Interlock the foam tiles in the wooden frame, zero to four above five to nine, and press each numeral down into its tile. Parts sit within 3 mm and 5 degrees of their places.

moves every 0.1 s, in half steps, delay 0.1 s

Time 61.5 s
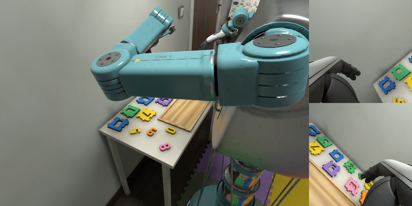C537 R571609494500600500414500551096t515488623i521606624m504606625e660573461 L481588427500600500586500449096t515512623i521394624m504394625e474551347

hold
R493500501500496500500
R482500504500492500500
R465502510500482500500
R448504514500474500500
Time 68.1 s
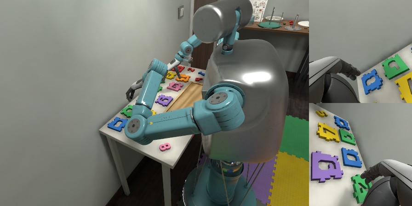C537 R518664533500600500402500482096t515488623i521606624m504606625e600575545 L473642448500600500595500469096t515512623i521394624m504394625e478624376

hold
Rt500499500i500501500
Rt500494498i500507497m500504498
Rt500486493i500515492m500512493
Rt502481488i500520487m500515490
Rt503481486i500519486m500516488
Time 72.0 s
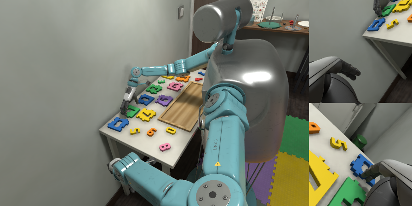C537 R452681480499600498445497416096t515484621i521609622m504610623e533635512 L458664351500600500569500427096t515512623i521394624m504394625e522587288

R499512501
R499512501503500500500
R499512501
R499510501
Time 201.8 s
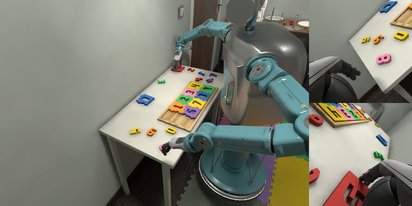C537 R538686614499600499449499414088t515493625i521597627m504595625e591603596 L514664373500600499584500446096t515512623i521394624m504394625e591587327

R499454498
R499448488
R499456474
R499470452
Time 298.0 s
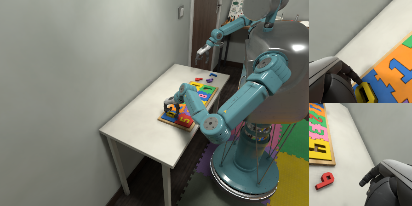C537 R579663584500600500401500484042t515508624i515586625m506544574e669589596 L513682464501600500585499448032t515485624i515420626m506456572e549632379

hold
Lt500499500
Lt500501500i499500500
Li500499500
Lt500502500i500498500
Lt500503500i500497500
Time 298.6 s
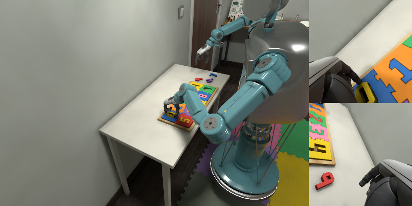C537 R579663584500600500401500484042t515508624i515586625m506544574e669589596 L512682464501600500585499448033t515486624i515420626m506456572e549632380

Lt500503500i500496500
Lt500504500i500494500
hold
Li500496500
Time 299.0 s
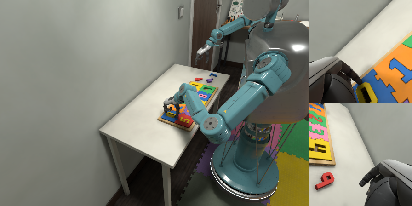C537 R579663584500600500401500484042t515508624i515586625m506544574e669589596 L512682464501600500585499448038t515489624i515416626m506456572e549632379

Li500499500
Li500501500
hold
hold
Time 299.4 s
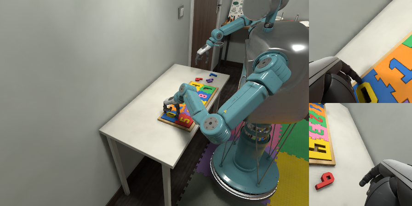C537 R579663584500600500401500484042t515508624i515586625m506544574e669589596 L512682464501600500585499448042t515491624i515413626m506456572e549632379

L501484501e493488499
L499472501
L483478504t500501500i500501500m500500501
L467492510
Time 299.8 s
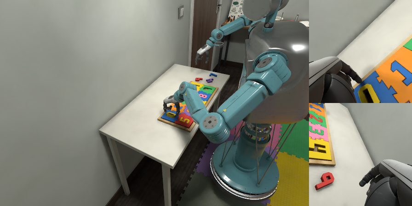C537 R579663584500600500401500484042t515508624i515586625m506544574e669589596 L512679464501600500585499448041t515491624i515413626m506456572e548630379

L460500512m500500502
L462502512
L475506507
L492512503
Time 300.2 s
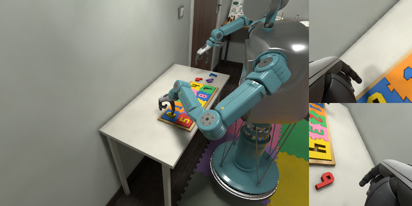C537 R579663584500600500401500484042t515508624i515586625m506544574e669589596 L504678467502600500585498448042t515492624i515414626m506457574e545630384

L500516500
L501516499
L500514500
L500510500
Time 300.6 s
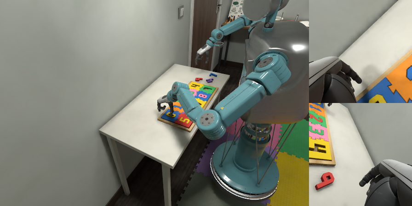C537 R579663584500600500401500484042t515508624i515586625m506544574e669589596 L504681467501600500585499448042t515492624i515414626m506457574e546631384

L500508500
hold
L500492500
L500480500
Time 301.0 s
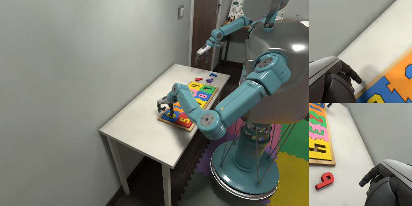C537 R579663584500600500401500484042t515508624i515586625m506544574e669589596 L504682467501600500585499448042t515492624i515414626m506457574e546631384

L500472500
L500474500
L500484500
hold
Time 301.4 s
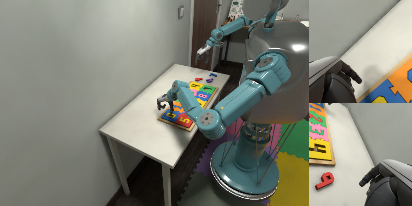C537 R579663584500600500401500484042t515508624i515586625m506544574e669589596 L504677467501600500585499448042t515492624i515414626m506456574e545630384

hold
hold
R506500500500494500500t500505500i500495500 L504474490
R510500498500488500500 L506450476500502500500
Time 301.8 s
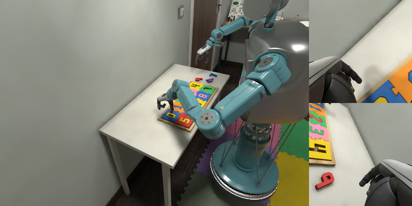C537 R579663584500600500401500483042t515508624i515586625m506544574e669589596 L504676467501600500585499448042t515492624i515414626m506456574e545629384

R520500496500476500500i500495500 L510444453500506500500e504460447
R528502496500464500500 L516454428500510500500
R539508495499452499500t501509499i501491499m500500498 L520468403500514500500
R548514492497442500500t501500500i500499500m500500499 L524480385500516500500
